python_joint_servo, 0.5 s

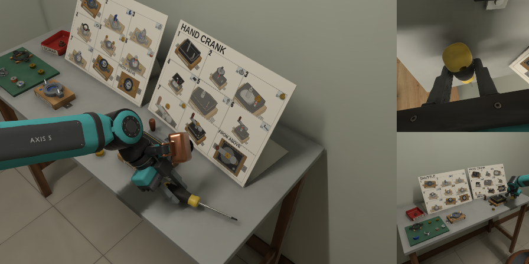R joints -15 -12 129 -40 51 94, 565 21 841, 41 -41 -81, 81 58 11, 33. Base. Camera 346 -488 1602, 34 62 -71, 88 -48 0
arm.servo_j([-0.266, -0.218, 2.256, -0.704, 0.896, 1.646])
arm.gripper.move(0.033)
base.move(0.000, 0.000, 0.000)

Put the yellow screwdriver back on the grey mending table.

arm.servo_j([-0.266, -0.205, 2.284, -0.727, 0.861, 1.685])
arm.gripper.move(0.000)
